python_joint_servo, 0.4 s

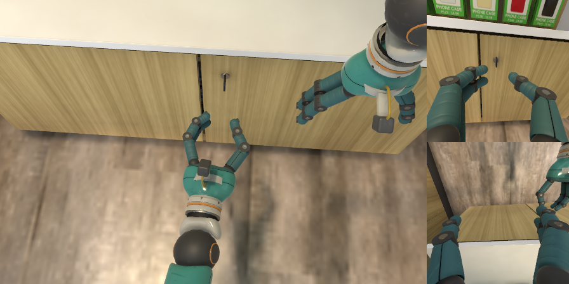R joints 116 37 -67 98 80 -96 -5, 506 22 583, 0 0 -100, 0 100 0, 126, tips 0 -75 146, 12 74 147, -12 74 147. L joints 22 9 -1 99 30 9 68, 546 219 423, 99 -9 -6, -9 -100 4, 35, tips 0 27 146, 12 -25 146, -12 -25 146. Torso joints 154. Camera 213 200 1161, 37 3 -93, 7 -100 -1
right.servo_j([2.017, 0.646, -1.166, 1.719, 1.389, -1.684, -0.081])
right.gripper.move(0.126)
right.move_thumb(0.000, -0.075, 0.146)
right.move_index(0.012, 0.074, 0.147)
right.move_middle(-0.012, 0.074, 0.147)
left.servo_j([0.377, 0.160, -0.026, 1.730, 0.518, 0.160, 1.182])
left.gripper.move(0.035)
left.move_thumb(0.000, 0.027, 0.146)
left.move_index(0.012, -0.025, 0.146)
left.move_middle(-0.012, -0.025, 0.146)
torso.move(0.154)

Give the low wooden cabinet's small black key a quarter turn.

left.servo_j([0.427, 0.058, -0.017, 1.622, 0.464, 0.291, 1.106])
left.gripper.move(0.036)
left.move_index(0.012, -0.026, 0.146)
left.move_middle(-0.012, -0.026, 0.146)
